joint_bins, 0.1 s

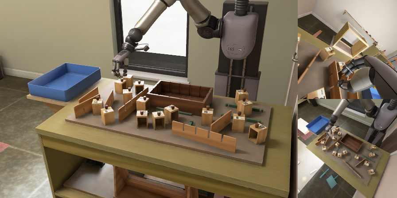R joints 148 21 -35 96 -97 17 92, 513 -461 176, 16 3 -99, 89 -44 13, 17, tips 13 24 105, 20 54 105, 5 55 106, -9 34 56. Torso joints 764. Base. Camera 1661 190 721, -81 -36 -46, -39 92 -3

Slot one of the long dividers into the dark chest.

127 134 146 123 133 97 137 57 128 128 128 128 128 128 128 128 128 128 128 128 128 128 128 128
